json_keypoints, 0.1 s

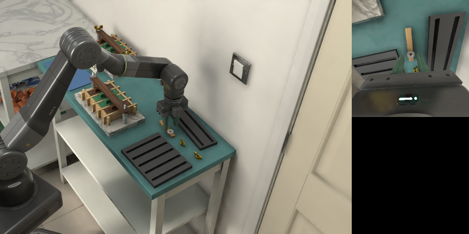R 603 -272 49, 0 0 -100, 92 -39 0, 34. Base. Camera -471 -981 1234, 63 40 -66, 59 -80 7
{"arm": {"points": [603.1, -271.7, 169.0, 577.8, -260.9, 49.1, 627.5, -282.1, 48.8]}, "base": [0.0, 0.0, 0.000]}

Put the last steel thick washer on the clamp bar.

{"arm": {"points": [603.2, -275.5, 167.5, 577.7, -264.7, 47.6, 627.6, -285.6, 47.3]}, "base": [0.1, 0.1, 0.000]}
